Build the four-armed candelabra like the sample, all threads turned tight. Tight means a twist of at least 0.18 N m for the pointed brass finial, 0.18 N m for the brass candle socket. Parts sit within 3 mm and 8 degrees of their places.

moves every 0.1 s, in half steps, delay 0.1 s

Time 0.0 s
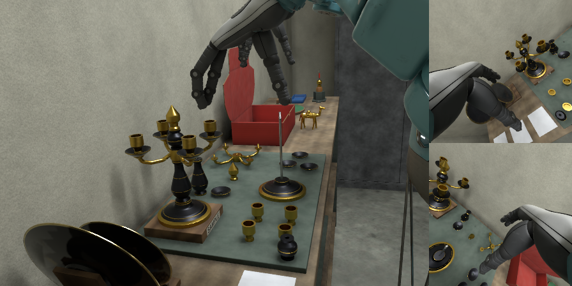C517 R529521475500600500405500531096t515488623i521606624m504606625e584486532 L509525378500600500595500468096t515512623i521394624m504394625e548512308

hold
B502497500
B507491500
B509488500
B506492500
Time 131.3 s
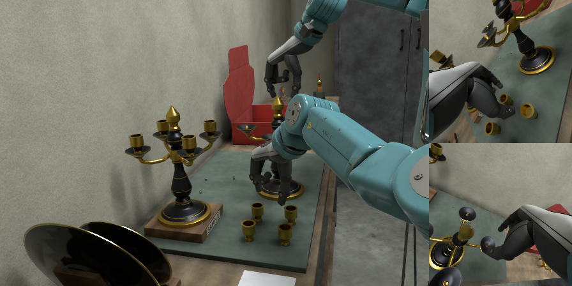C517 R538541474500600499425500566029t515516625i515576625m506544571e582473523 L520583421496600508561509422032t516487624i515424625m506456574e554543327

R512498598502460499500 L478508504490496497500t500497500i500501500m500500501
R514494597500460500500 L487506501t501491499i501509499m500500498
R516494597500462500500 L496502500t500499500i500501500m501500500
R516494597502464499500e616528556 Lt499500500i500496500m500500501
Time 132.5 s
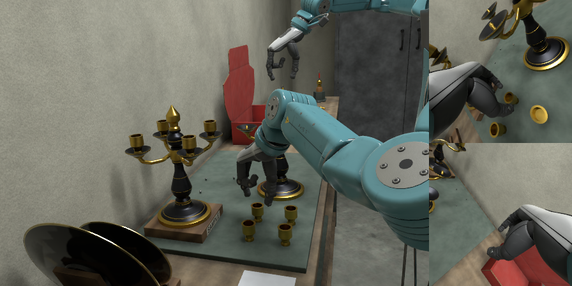C517 R546537526500600500400500500028t515517624i515576625m506544574e638488555 L515585422500600500565500424028t515483624i516424625m506457575e550544333

R502500506
hold
hold
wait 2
R501498497
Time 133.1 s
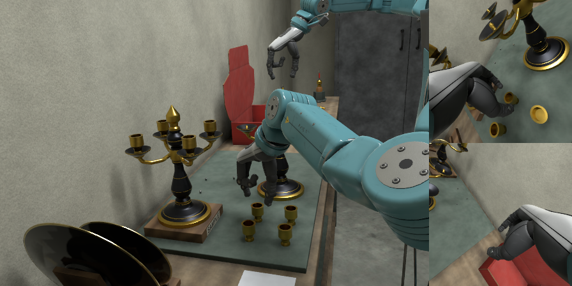C517 R547537528500600500400500499028t515517624i515576625m506544574e638489555 L515585422500600500565500424028t515483624i516424625m506457575e550544333

hold
R502500499
hold
hold
L498514501
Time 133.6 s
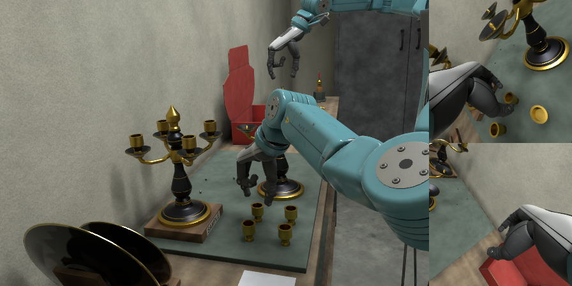C517 R547537527500600500400500499028t515517624i515576625m506544574e639489555 L515585422500600500565500424028t515483624i516424625m506457575e550544333

L496526500
L497530499
L500528500
L500522500
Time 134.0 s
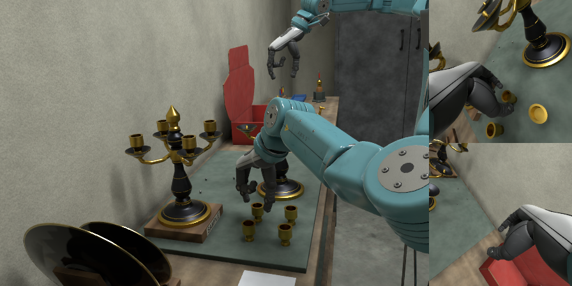C517 R547537527500600500400500499028t515517624i515576625m506544574e639489555 L514589422500600500565500424028t515483624i516424625m506457575e551545333

L500516500
L500510500
hold
hold
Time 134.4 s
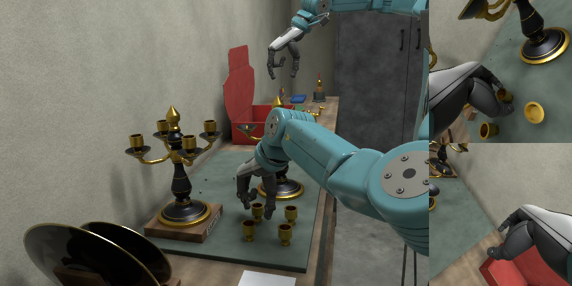C517 R547537527500600500400500499028t515517624i515576625m506544574e639489555 L514593422500600500565500424028t515483624i516424625m506457575e552546334

hold
Lt500495500i499504500
hold
Lt500495500i500504500
Lt500496500i500504500
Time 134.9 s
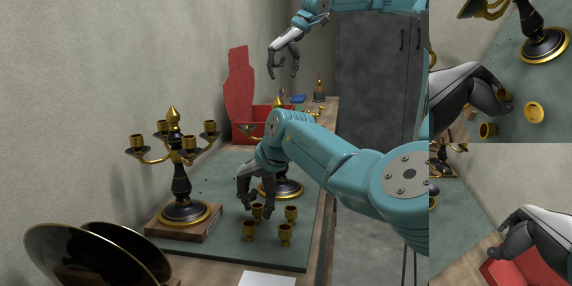C517 R547537527500600500400500499028t515517624i515576625m506544574e639489555 L514593422500600500565500424022t515479624i515427625m506457575e552546334

Lt500497500i500504500
Lt500497500i500504500
Lt500497500i500504500
Lt500496500i500504500
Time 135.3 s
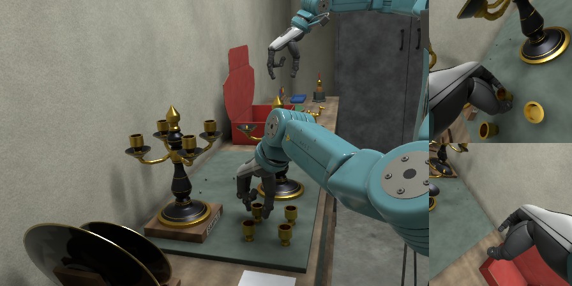C517 R547537527500600500400500499028t515517624i515576625m506544574e639489555 L514593422500600500565500424016t515475624i515432625m506457575e552546334

Lt500496500i500504500
Lt500496500i500504500
Lt500498500i500502500
Lt500493498i501508498m500500498
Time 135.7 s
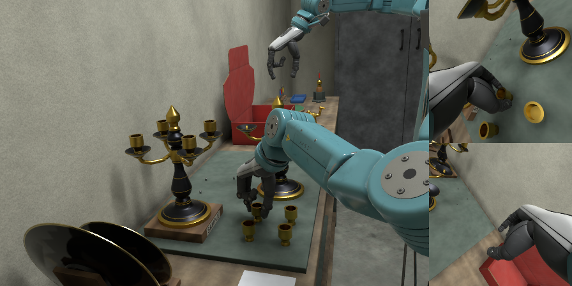C517 R547537527500600500400500499028t515517624i515576625m506544574e639489555 L514593422500600500565500424012t515473625i515434626m506457575e552546334

Lt501487496i502513496m500500497
Lt501485495i502515495m500500497
L500498500t501484495i502516495m500500497
Lm500500497
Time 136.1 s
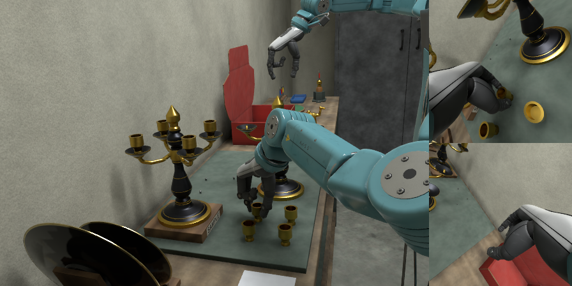C517 R547537527500600500400500499028t515517624i515576625m506544574e639489555 L514593422500600500565500424010t515471624i515435625m506456571e552546333

L500486500m500500497
L500468500m500500497
L500448500500492500500
L500434500499478498500m500500497
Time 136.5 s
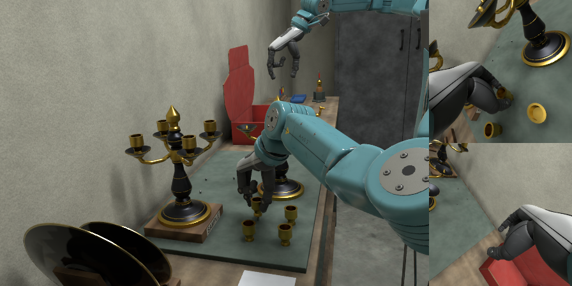C517 R547537527500600500400500499028t515517624i515576625m506544574e639489555 L514587422500600500567500425010t515471624i515435625m506456567e550545333

L503428501500468500500
L503426503500464500500t502483495i503517495m500500497e477492524
L505426502500462500500
L508426503500462500500m500499498
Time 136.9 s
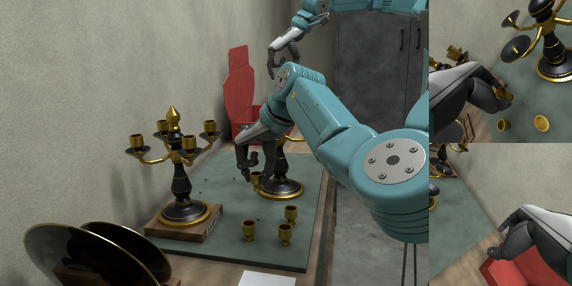C517 R547537527500600500400500499028t515517624i515576625m506544574e639489555 L515573422500600500581500442010t515471624i515436625m506456564e548544337

L513428506500464500500
L517430506500464500500
L521436509499466498500e468482562
L524446517499468498500e460464558
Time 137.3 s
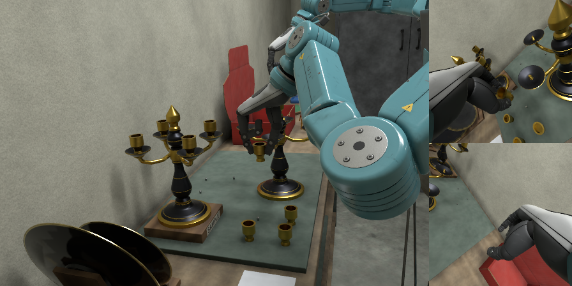C517 R547537527500600500400500499028t515517624i515576625m506544574e639489555 L519556423500600501595500469010t515471624i516436625m506455563e540541350

L525452525498472501500e442416544
L526456533498472501500e432370539
L525462537499468498500e440354549
R500500500 L521472539501470497500e462378557
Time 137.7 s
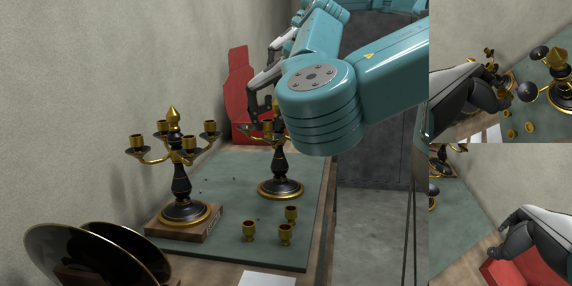C517 R547537527500600500400500499028t515517624i515576625m506544574e639489555 L524547430500600500599500490010t515471624i516436625m506455563e528518360

L516478537500476500500e481414557
L512486532500486500500e493448543
L509494524e498472529
L505500513e499488513
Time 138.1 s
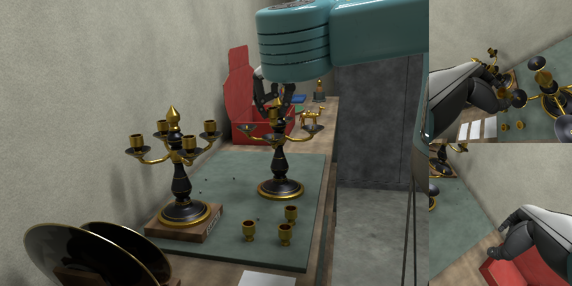C517 R547537527500600500400500499028t515517624i515576625m506544574e638489555 L527544437500600500600500502010t515471624i516436625m506455563e525505370

hold
L500498500
hold
hold
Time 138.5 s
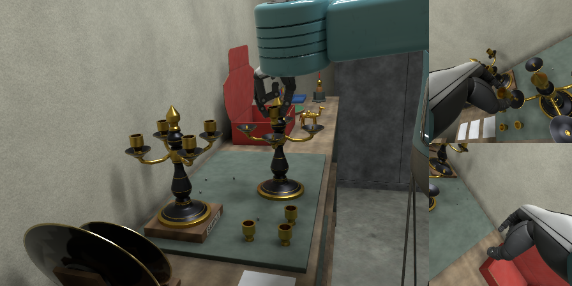C517 R547537527500600500400500499028t515517624i515576625m506544574e638489555 L527544437500600500600500501010t515471624i516436625m506455563e525504370

hold
L498510501500500504500
L498520501502500510500e501496502
L501522502502500510500e501490502
L500518500501500508500e501492502
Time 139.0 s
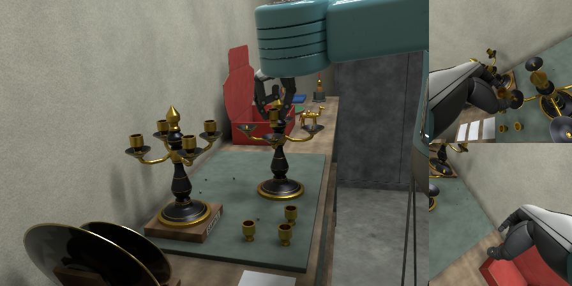C517 R547537527500600500400500499028t515517624i515576625m506544574e639489555 L527547437495600501600505501010t515471624i516436625m506455563e525504371

L500516500e499492503
L498512501e499490503
L498506501e500492500
hold
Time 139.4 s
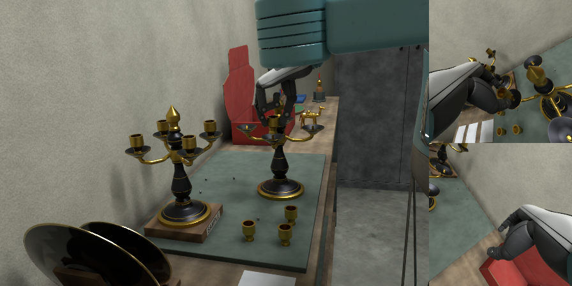C517 R547537527500600500400500499028t515517624i515576625m506544574e639489555 L527550437493600501600507501010t515471624i516436625m506455563e525502371

hold
hold
hold
L502500499
L502502499e501486502
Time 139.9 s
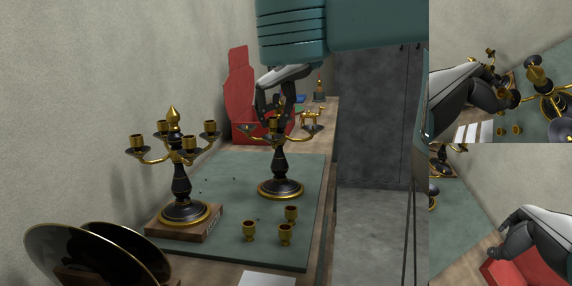C517 R547537527500600500400500499028t515517624i515576625m506544574e639489555 L527550437493600501600507501010t515471624i516436625m506455563e525502371

L500504500e499480503
L498504501e499482503
L500506500e501488502
L500506500e501486502
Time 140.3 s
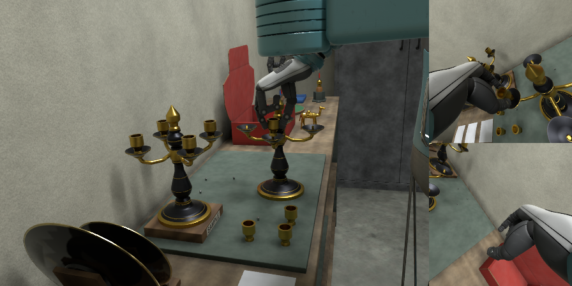C517 R547537527500600500400500499028t515517624i515576625m506544574e638489556 L527551437493600501600507501010t515471624i516436625m506455563e525499371

L502506499e501486502
L500506500e501486502
L500504500e501484504
L500504500e501486504
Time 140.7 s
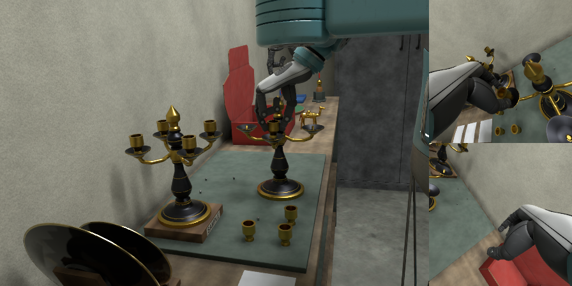C517 R547537527500600500400500499028t515517624i515576625m506544574e639489555 L527552437493600501600507501010t515471624i516436625m506455563e525496372

R500500500 L500500500e500500500
hold
hold
hold
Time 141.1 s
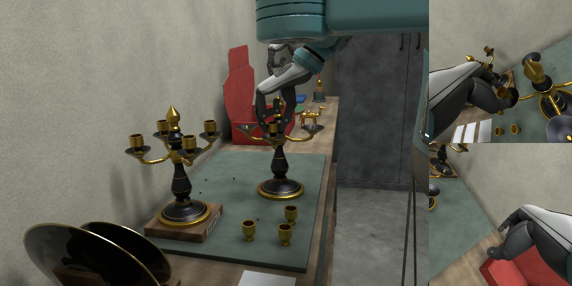C517 R547537527500600500400500499028t515517624i515576625m506544574e638489555 L527553437493600501600507501010t516470624i516435625m506455563e525496371

hold
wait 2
L500498500499500492500t502486496i502516495e500488496
L498498501499508485500t502487497i502515495e501486485
L498500501498546490500t502488497
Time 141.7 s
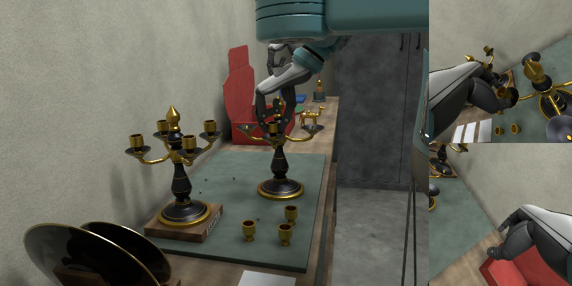C517 R547537527500600500400500499028t515517624i515576625m506544574e639489555 L527552437495600500600505501010t516470624i515435625m506455563e525495371

L500500500499586496500t501488497i502514496
L499500498499604498500e509492396
L500500500500608500500i502513496
L500500500500604500500t500489497
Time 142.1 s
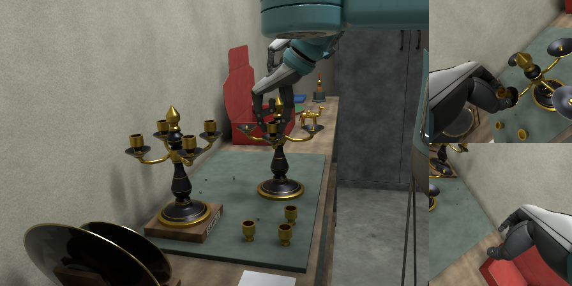C517 R547537527500600500400500499028t515517624i515576625m506544574e639489556 L526552437500600499583500444010t517470624i515435625m506455563e527493351

L502500499499600498500e516492442
L502500499501592497500
L500500500502582499500
L500500500502578499500
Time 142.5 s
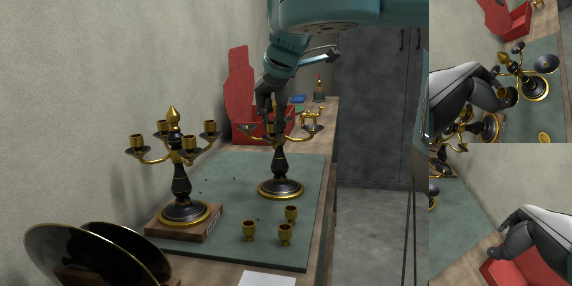C517 R547537527500600500400500499028t515517624i515576625m506544574e639489556 L526553437499600500526500404010t516470624i515434625m506455563e529492342

L500500500499578498500e495508515
L501500502499580498500
L501500502499586498500
L502500499500596500500
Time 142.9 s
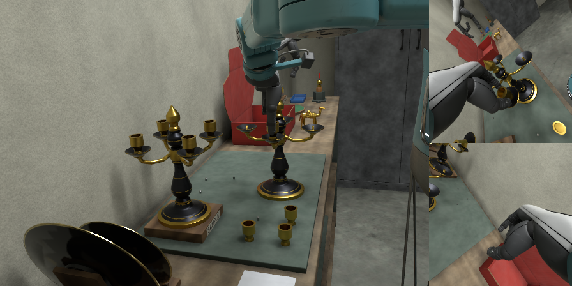C517 R547537527500600500400500499028t515517624i515576625m506544574e639489555 L526553438500600500470500405010t516470624i515434625m506455563e528497347

L503500501500606500500e485526577
L503500501500610500500
L503498501500610500500
L502500499498610501500e501500609
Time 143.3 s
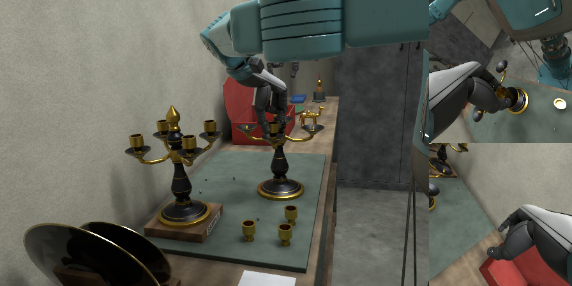C517 R547537527500600500400500499028t515517624i515576625m506544574e638489555 L526553438500600501412501452010t516470624i515435625m506455563e525502366

L502498499498596501500
L502498499498556501500
hold
hold
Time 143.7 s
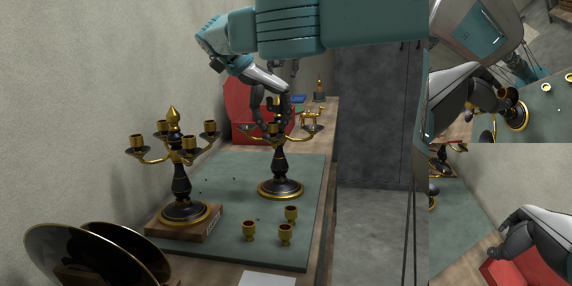C517 R547537527500600500400500499028t515517624i515576625m506544574e638489555 L526552439501600500400501504011t516471624i515435625m506455563e526501378

L499498498501500502500t499489497
hold
hold
L499498498t500493498i501509498
